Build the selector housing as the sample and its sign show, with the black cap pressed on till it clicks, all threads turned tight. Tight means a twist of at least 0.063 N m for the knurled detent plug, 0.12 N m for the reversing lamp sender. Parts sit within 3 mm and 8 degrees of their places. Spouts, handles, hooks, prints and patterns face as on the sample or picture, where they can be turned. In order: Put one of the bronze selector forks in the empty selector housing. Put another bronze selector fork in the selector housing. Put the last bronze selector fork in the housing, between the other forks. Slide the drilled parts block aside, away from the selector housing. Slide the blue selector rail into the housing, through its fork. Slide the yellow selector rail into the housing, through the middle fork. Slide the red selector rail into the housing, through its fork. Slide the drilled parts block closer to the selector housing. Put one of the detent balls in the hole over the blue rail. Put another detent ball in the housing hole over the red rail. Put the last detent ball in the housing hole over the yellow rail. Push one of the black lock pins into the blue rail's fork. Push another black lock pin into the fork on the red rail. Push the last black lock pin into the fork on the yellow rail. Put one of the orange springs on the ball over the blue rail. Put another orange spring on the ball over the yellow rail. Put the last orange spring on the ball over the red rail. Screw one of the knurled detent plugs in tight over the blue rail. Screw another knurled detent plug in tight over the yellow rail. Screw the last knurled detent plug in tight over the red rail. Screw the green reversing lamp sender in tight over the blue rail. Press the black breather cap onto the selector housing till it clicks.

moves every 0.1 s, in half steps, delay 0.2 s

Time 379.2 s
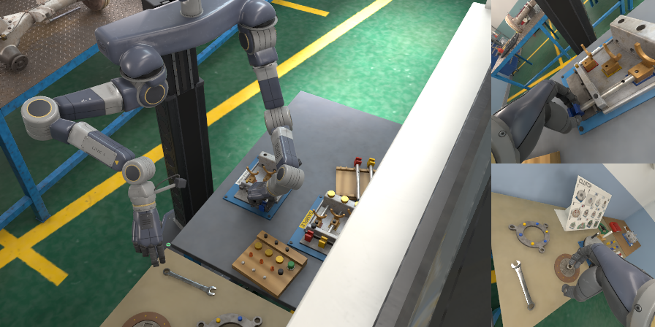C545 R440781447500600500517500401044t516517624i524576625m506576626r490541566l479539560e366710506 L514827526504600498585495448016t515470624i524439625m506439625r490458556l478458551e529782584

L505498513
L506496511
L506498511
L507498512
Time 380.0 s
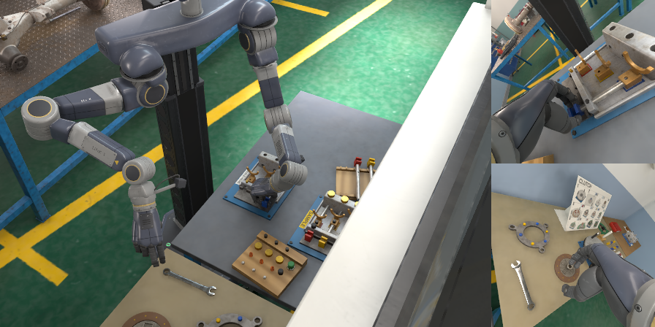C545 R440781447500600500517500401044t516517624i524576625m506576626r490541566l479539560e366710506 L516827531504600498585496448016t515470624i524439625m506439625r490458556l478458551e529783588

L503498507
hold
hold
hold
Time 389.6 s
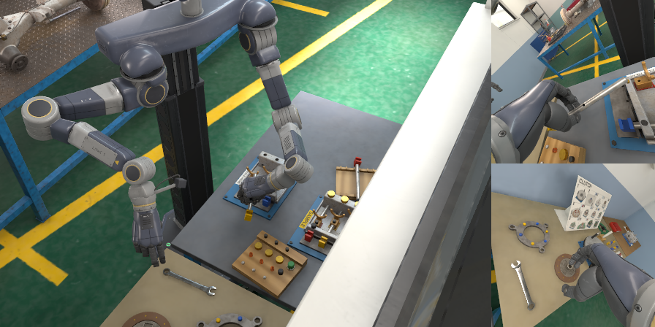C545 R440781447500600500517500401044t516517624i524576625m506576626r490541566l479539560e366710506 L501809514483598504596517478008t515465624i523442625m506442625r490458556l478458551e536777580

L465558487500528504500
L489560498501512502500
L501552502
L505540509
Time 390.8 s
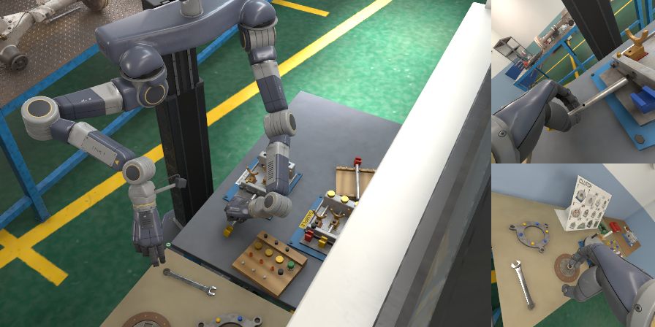C545 R440781448500600500517500401044t516517624i524576625m506576626r490541566l479539560e366710506 L492828513482598511583521449008t515466624i523443625m506443625r490458556l478458551e529769564

hold
L502496506499502498500
L504498509499504498500
L504498511
L504498511502502499500
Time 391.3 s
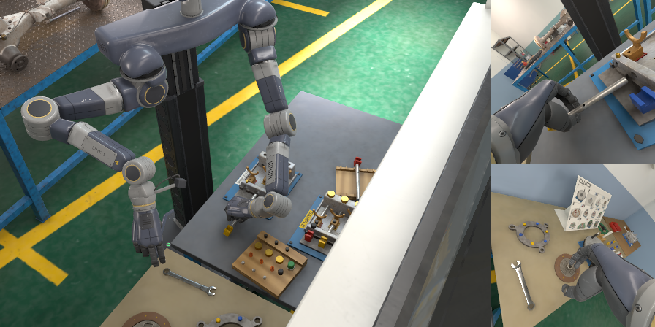C545 R440781447500600500517500401044t516517624i524576625m506576626r490541566l479539560e366710506 L492828513483598512583521448008t515466624i523443625m506443625r490458556l478458551e529769564

L507498512e510498503
L507498512
L507496512
L505496513
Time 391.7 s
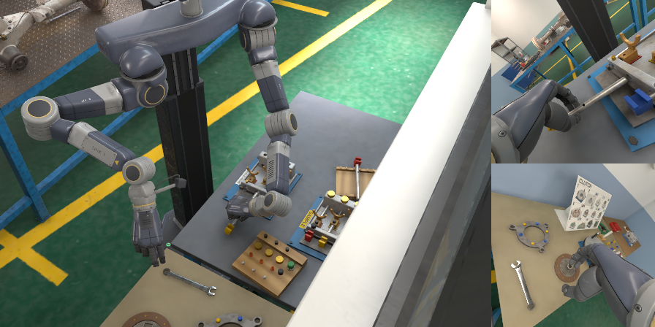C545 R440781447500600500517500401044t516517624i524576625m506576626r490541566l479539560e366710506 L494828515484598513583521447008t515466624i523443625m506443625r490458556l478458551e530770565

L507496512
L507496512
L505498513
L504498509
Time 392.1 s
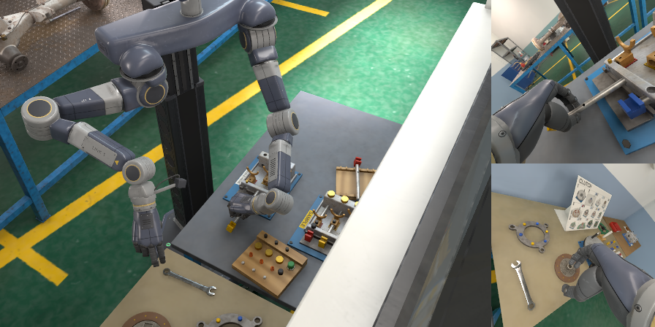C545 R440781448500600500517500401044t516517624i524576625m506576626r490541566l479539560e366710506 L495828518484598513583521448008t515466624i523443625m506443625r490458556l478458551e532771568

L505498507
hold
hold
hold
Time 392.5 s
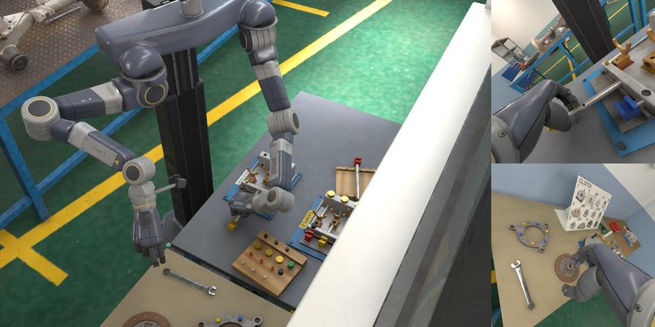C545 R440781448500600500517500401044t516517624i524576625m506576626r490541566l479539560e366710506 L496828519483598513583521448008t515466624i523443625m506443625r490458556l478458551e532772569

L504496511
L511494524
L519496533500502500500
L522496535
L518496532
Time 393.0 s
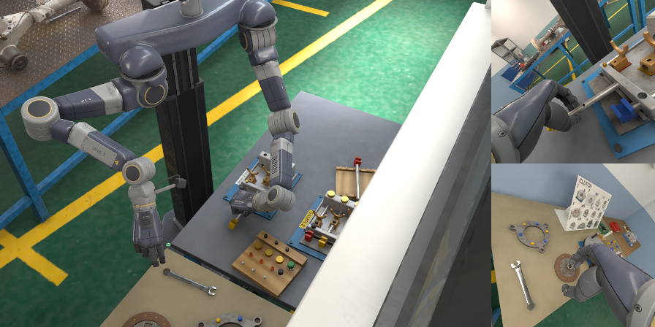C545 R440781447500600500517500401044t516517624i524576625m506576626r490541566l479539560e366710506 L497828521483598513582521447008t515466624i523443625m506443625r490458556l478458551e533774572

L514498525502500499500
L512498519
L512496519
L517496528
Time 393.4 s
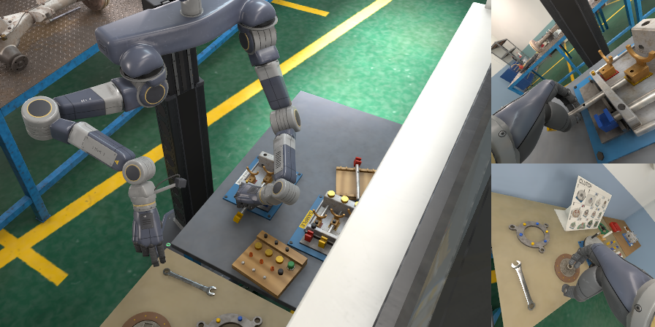C545 R440781448500600500517500401044t516517624i524576625m506576626r490541566l479539560e366710506 L501828527484598513582521447008t515466624i523442625m506443625r490458556l478458551e535777578

L520498535
L520498535
L514498527
L508498516
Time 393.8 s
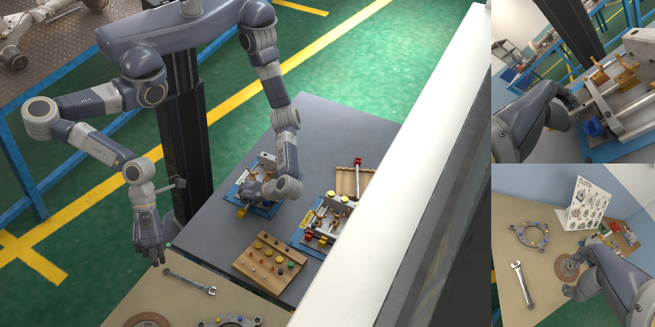C545 R440781447500600500517500401044t516517624i524576625m506576626r490541566l479539560e366710506 L504828533484598513582521447008t515466624i523442625m506443625r490458556l478458551e535779583

L505498509
hold
hold
hold
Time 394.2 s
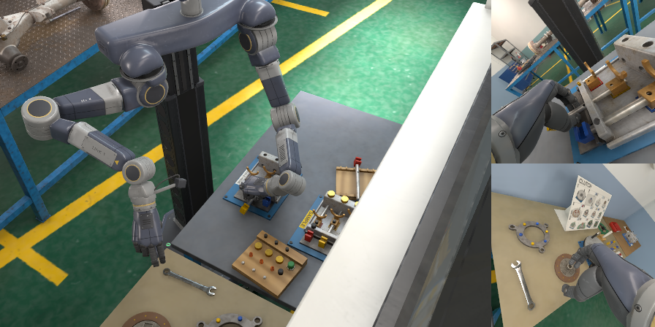C545 R440781447500600500517500401044t516517624i524576625m506576626r490541566l479539560e366710506 L506828536484598513582521447008t515465624i523442625m506443625r490458556l478458551e535781587

Lt500491497i499504498m500504498
Lt501500500i500501500m500501500
Lt500502500i500499500m500499500
L498498501499500498500t500503500i500497500m500497500
L493498494495500493500t500504500i500496500m500496500
L486498486491500486500t500508500i500492500m500492500r500501502l500501501
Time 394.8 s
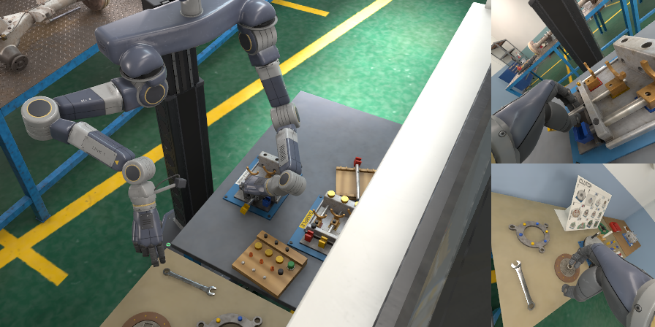C545 R440781448500600500517500401044t516517624i524576625m506576626r490541566l479539560e366710506 L506828536484598514582521447011t515467624i523441625m506442625r490458556l478458551e535781587

L478500476487500477500t500511500i500489500m500489500r500503503l501502505
L472500470485500471500m500491500r500502506l500501503
L470500466482498468500t500504500l501501505
L470500466482498470500r500500503l501501504
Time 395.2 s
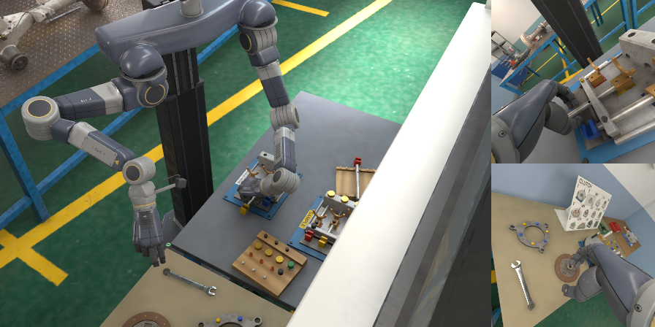C545 R440781448500600500517500401044t516517624i524576625m506576626r490541566l479539560e366710506 L503828532497600507584506446031t515477624i523431625m506431625r490460559l478460554e534780585

L477498472485498476500r500500502
L485498482489500483500r500500502l500500502
L491498493495500491500r500500502l500500501
L497500497497500497500r500500502
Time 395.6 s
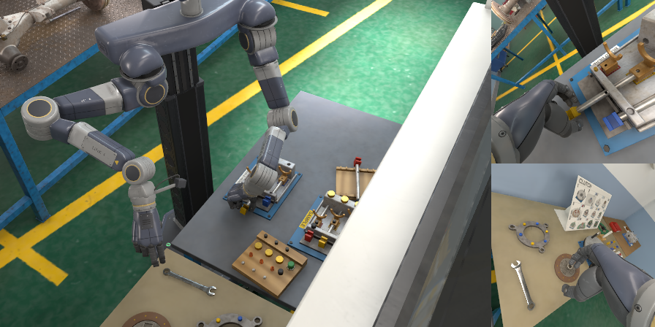C545 R440781447500600500517500401044t516517624i524576625m506576626r490541566l479539560e366710506 L499828525516599496584484448036t515479624i523428625m506428625r490460563l479461558e532779581

Lr500500502
hold
L500498504
hold
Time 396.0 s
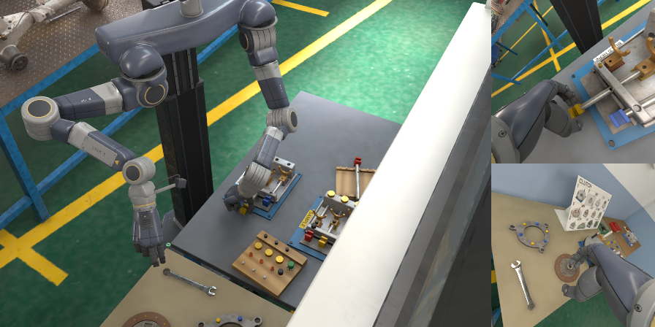C545 R440781448500600500517500401044t516517624i524576625m506576626r490541566l479539560e366710506 L498828523520598493583479448036t515479624i523428625m506428625r490460566l479461559e532779580

L501498502501500502500
L503500501507500512500
L506500500514498525500
L509500501516498532500
L509500501516498532500
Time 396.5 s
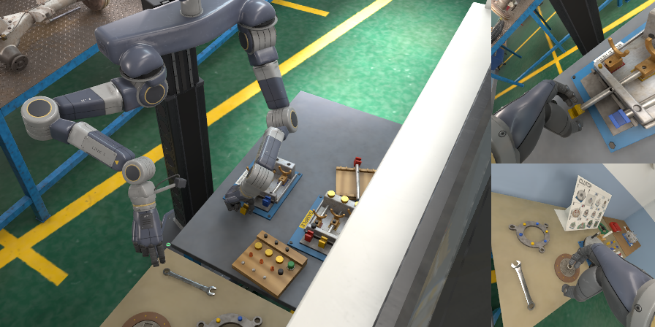C545 R440781448500600500517500401044t516517624i524576625m506576626r490541566l479539560e366710506 L497828523514599497584486447036t515479624i523428625m506428625r490460566l479461559e532779580

L506500500516498532500
L506500500513500529500
L504500500509500518500
hold
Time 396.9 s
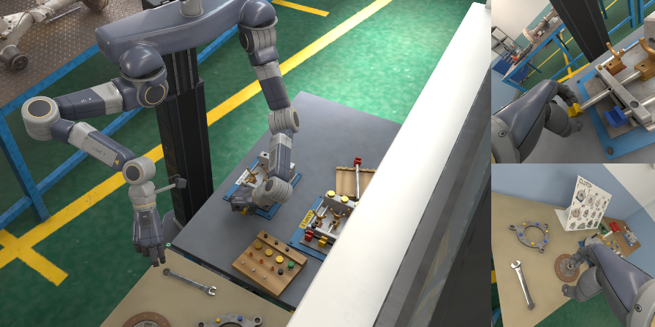C545 R440781448500600500517500401044t516517624i524576625m506576626r490541566l479539560e366710506 L498828523489599509585514449036t515479624i523428625m506428625r490460566l479461559e533777576

L500498504
Lt500496500i500504500m500504500
hold
Lt500496500i500505500m500504500
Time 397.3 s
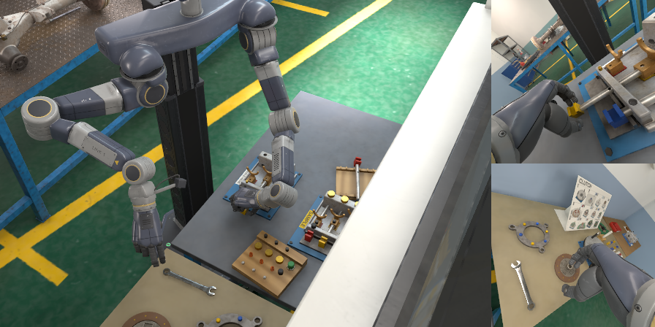C545 R440781448500600500517500401044t516517624i524576625m506576626r490541566l479539560e366710506 L498828523484598512584520449036t515479624i523428625m506428625r490460566l479461559e533775574

Lt500497500i500505500m500504500
Lt500497500i500505500m500504500
Lt500497500i500505500m500504500
Lt500497500i500505500m500504500
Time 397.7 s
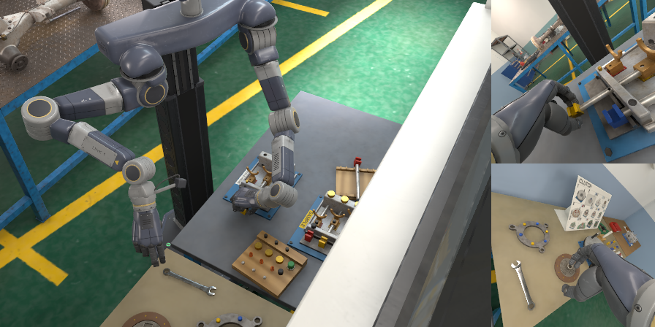C545 R440781448500600500517500401044t516517624i524576625m506576626r490541566l479539560e366710506 L498828523485598512584519449025t515474624i523435625m506434625r490460566l479461559e533776575

Lt500497500i500505500m500504500
Lt500501500i501500500m500505500
Li500499500m500505500
Lt501495499i500504499m500501499
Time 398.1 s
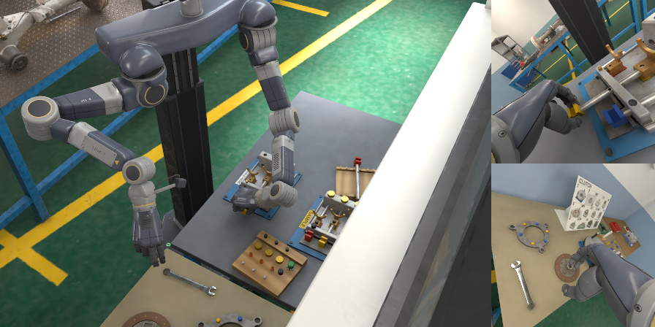C545 R440781448500600500517500401044t516517624i524576625m506576626r490541566l479539560e366710506 L498828523485598512584519449019t515472624i524439626m506439625r490460566l479461559e533776575

Lt501487497i499507498m500502498r500499498l500500499
Lt502481495i499509497m500505497r500500497l500500497
Li498509497m500507497l501500497
Li498510497r500500497
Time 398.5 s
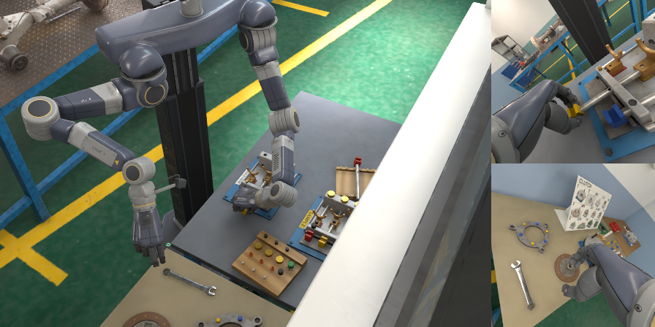C545 R440781448500600500517500401044t516517624i524576625m506576626r490541566l479539560e366710506 L498828523485598512584519449017t515471624i524440625m506439625r490460565l479461558e533776575

L499498503496500495500r500500497l501499498
L500498504492500490500m499507497r500500497l500500498
L498496507487500483500r500500497l500500498
L500496511484500480500r500500497l500500498
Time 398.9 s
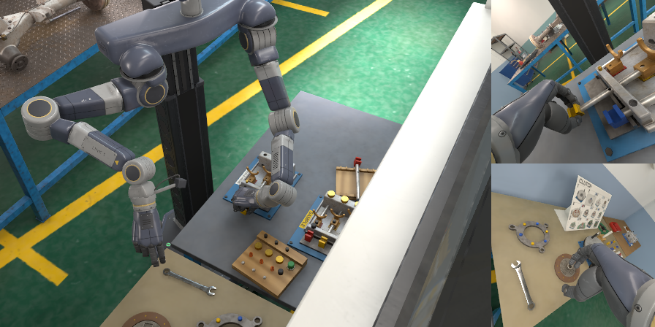C545 R440781447500600500517500401044t516517624i524576625m506576626r490541566l479539560e366710506 L498828523488599509584515449016t515471624i524440626m507440625r491460561l479460555e533776576

L504496518487500483500
L510496522492500490500r499499498l500499498
L512498521
L511498517
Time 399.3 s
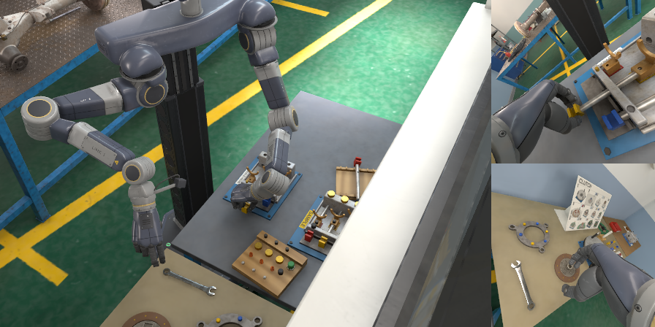C545 R440781448500600500517500401044t516517624i524576625m506576626r490541566l479539560e366710506 L499828525499600501585501448016t515471624i524440626m506440625r491460558l479460553e533779581

L507498512r500499499l500499499
hold
hold
Lr500498499
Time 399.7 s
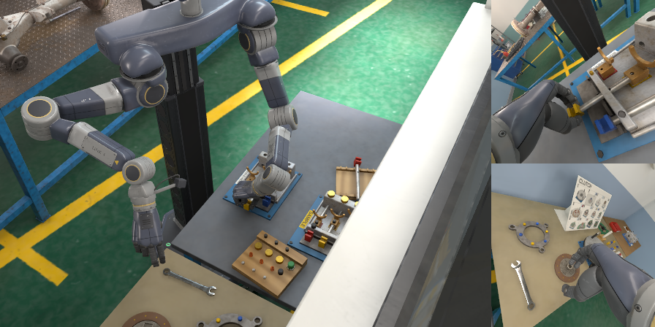C545 R440781448500600500517500401044t516517624i524576625m506576626r490541566l479539560e366710506 L501828528500600500585500448016t515471624i524440626m506440625r490459557l478459551e533781585

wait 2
L502498506
L504496509
L504496511501500502500
L505498513e507500506
L505498513
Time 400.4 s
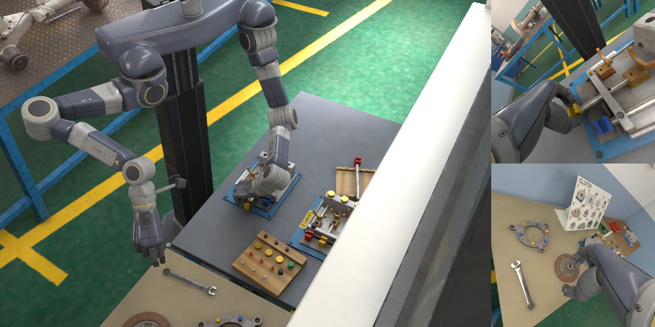C545 R440781447500600500517500401044t516517624i524576625m506576626r490541566l479539560e366710506 L501827529500600500585500448016t515471624i524440626m506440625r490457556l478458551e533781586

L507498512
L507498512
L507498512
L507498512
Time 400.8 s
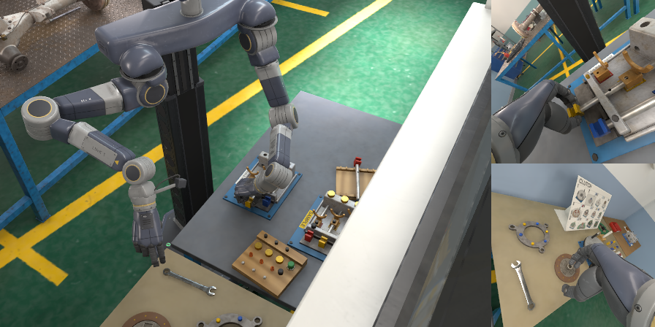C545 R440781448500600500517500401044t516517624i524576625m506576626r490541566l479539560e366710506 L502827531499600500585501448016t515471624i524440626m506440625r490457556l478458551e534782588

L507498512
L507498512
L507498512
L507498512
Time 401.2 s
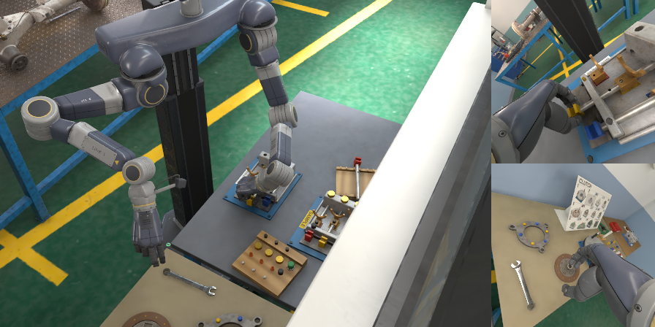C545 R440781448500600500517500401044t516517624i524576625m506576626r490541566l479539560e366710506 L503827533499600500585501448016t515471624i524440626m506440625r490457556l478458551e533782590

L507498512
L507496512
L507496512
L507496512
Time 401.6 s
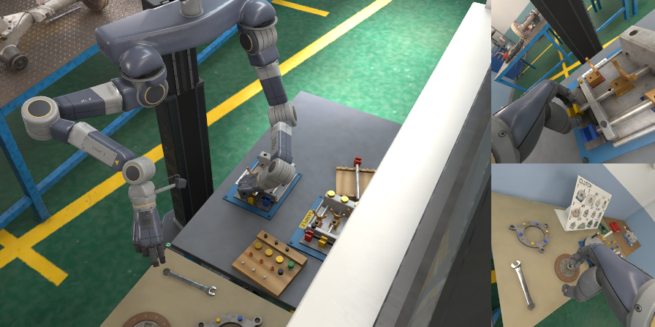C545 R440781448500600500517500401044t516517624i524576625m506576626r490541566l479539560e366710506 L505827535499600500585501448016t515471624i524440626m506440625r490457556l478458551e533783593

L507496512
L507496512
L507496512
hold
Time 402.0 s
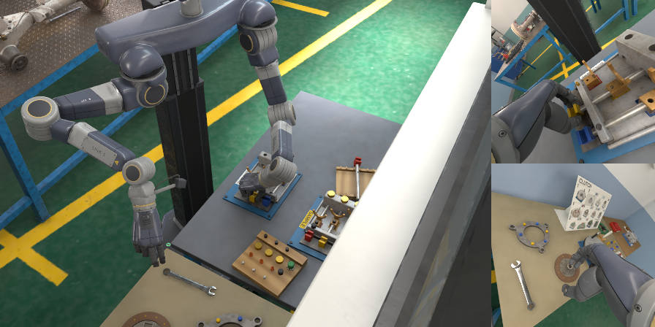C545 R440781447500600500517500401044t516517624i524576625m506576626r490541566l479539560e366710506 L506827537499600501585501448016t514471624i524440626m506440625r490457556l478458551e532784595

hold
hold
Lt502485496i499509497m500506498
Lt501493499i500504499m500503499
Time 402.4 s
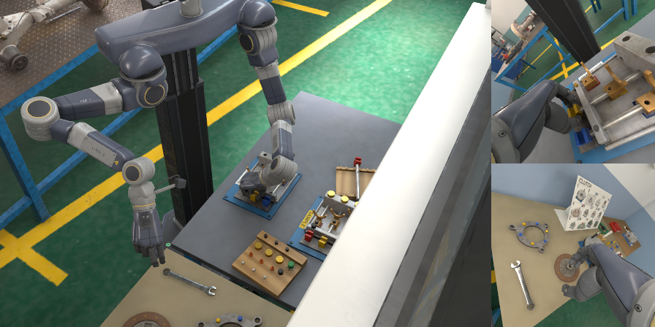C545 R440781447500600500517500401044t516517624i524576625m506576626r490541566l479539560e366710506 L507827538499600500586501448016t514471624i523440626m506440625r490457556l478458551e532784595

Lt500501500i500499500m500499500
L502494506t500502500i500498500m500498500
L502486506t500503500i500497500m500497500
L502476506t500499500i501500500m500501500
L509468507500492500500t500502500i500498500m500498500
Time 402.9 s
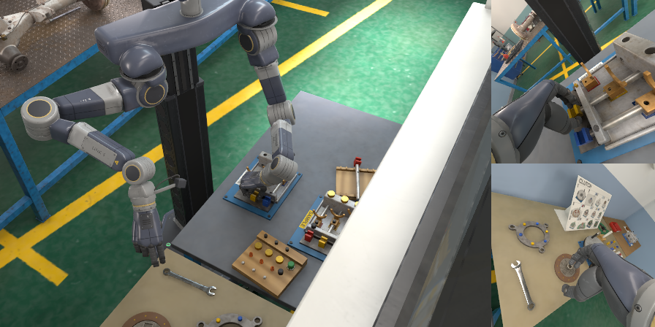C545 R440781447500600500517500401044t516517624i524576625m506576626r490541566l479539560e366710506 L507827538499600500586501448020t514473624i523439626m506438625r490457556l478458551e532784595

L517464506499480498500i500494500m500496500r500501502l500501501
L534470511499462498500t500501500
L551480515499446498500m500497500r500501504l500501504
L561488520499436496500t501500500r500501504
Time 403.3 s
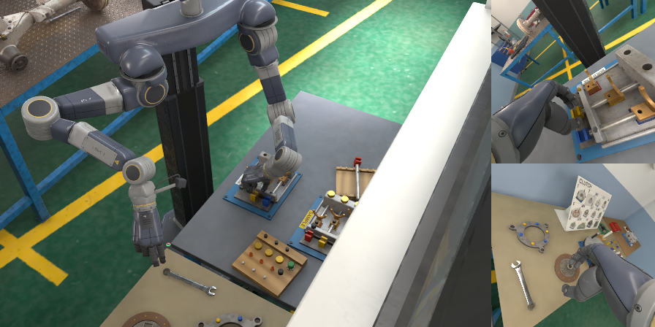C545 R440781448500600500517500401044t516517624i524576625m506576626r490541566l479539560e366710506 L510820539500600500591500457026t514475624i523434626m506434625r490458557l478459551e532785597

L565492520500430496500i501500500l501502503
L565496518500430496500r500500502l501501504
L565498518500430496500r500500502l501501504
L565498518500430496500r500500502l500500503
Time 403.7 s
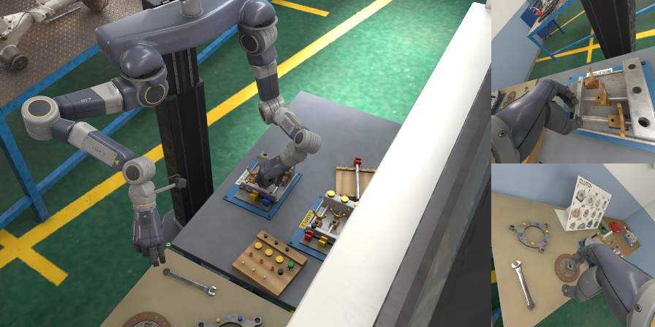C545 R440781448500600500517500401044t516517624i524576625m506576626r490541566l479539560e366710506 L523817543502600500600498506027t515474624i524432626m506432626r490459561l478461555e525788607

L565500518502430495500r500500502
L565500518502430495500r500500502l500500501
L565498518503432497500
L565498518503432497500r500500502
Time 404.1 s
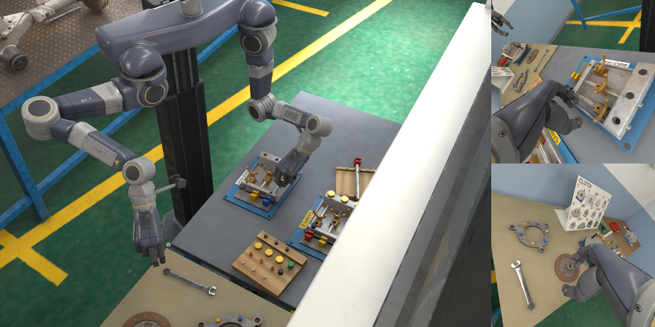C545 R440781448500600500517500401044t516517624i524576625m506576626r490541566l479539560e366710506 L537817546504600503583495556027t515474624i524432626m506432626r490459564l478461559e516789612

L567500518503430497500r500501501
L565500518503430497500r500501501
L565500518504430499500
L567500520504430499500
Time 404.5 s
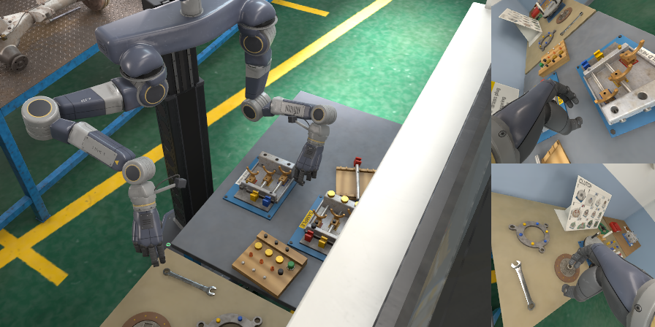C545 R440781448500600500517500401044t516517624i524576625m506576626r490541566l479539560e366710506 L552817550503600508542492590027t515474624i524432626m506432626r490459566l478461560e510789614

L567498518504432499500
L567498518504432499500
L567500520504430499500
L567500520504430500500
